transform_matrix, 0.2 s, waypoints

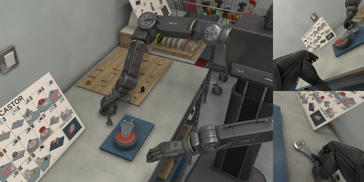R 406 -553 4, 0 0 -100, 67 -75 0, 2, tips 15 27 91, 16 48 91, 5 37 57, -9 35 51, -18 33 46. L 588 -168 117, 12 -27 -96, -41 87 -29, 81, tips 13 10 103, 18 -89 104, 3 -90 105, -11 -90 102, -24 -88 86. Base. Camera 1202 116 938, -67 -43 -61, -54 84 0
right matrix: 0.746 0.666 0.002 0.406 0.666 -0.746 -0.001 -0.553 0.001 0.003 -1.000 0.004; gripper: 0.002; thumb: 0.015 0.027 0.091; index: 0.016 0.048 0.091; middle: 0.005 0.037 0.057; ring: -0.009 0.035 0.051; little: -0.018 0.033 0.046
left matrix: -0.906 -0.406 0.123 0.588 -0.424 0.866 -0.265 -0.168 0.001 -0.292 -0.956 0.117; gripper: 0.081; thumb: 0.013 0.010 0.103; index: 0.018 -0.089 0.104; middle: 0.003 -0.090 0.105; ring: -0.011 -0.090 0.102; little: -0.024 -0.088 0.086
base: 0.000 0.000 0.000

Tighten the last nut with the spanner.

right matrix: 0.746 0.666 0.003 0.406 0.666 -0.746 -0.002 -0.554 0.001 0.003 -1.000 0.006; gripper: 0.000; thumb: 0.016 0.034 0.088; index: 0.017 0.042 0.088; middle: 0.005 0.037 0.056; ring: -0.009 0.035 0.050; little: -0.018 0.033 0.045
left matrix: -0.906 -0.405 0.123 0.588 -0.424 0.866 -0.265 -0.168 0.001 -0.293 -0.956 0.117
